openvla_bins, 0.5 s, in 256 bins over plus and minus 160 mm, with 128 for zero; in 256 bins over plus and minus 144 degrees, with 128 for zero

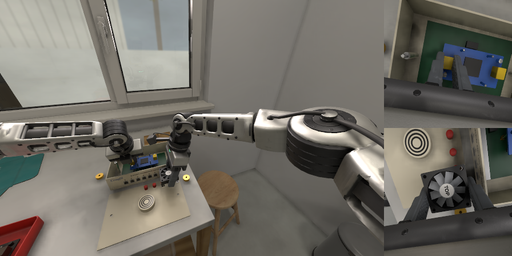R -80 170 457, -28 89 36, -33 -44 83, 59. L -250 135 534, -15 58 80, 94 -16 29, 15. Base. Camera 427, 0 -88 -48

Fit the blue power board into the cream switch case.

128 128 128 128 128 128 108 128 143 136 128 128 128 0 128 128 128
